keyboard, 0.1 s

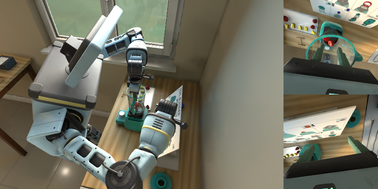R 110 754 426, 1 100 1, -15 1 -99, 108. L -23 740 669, 1 100 0, -18 0 -98, 42. Base. Camera 1005, 1 74 68, 100 -1 0

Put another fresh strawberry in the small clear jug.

L> r20 w2
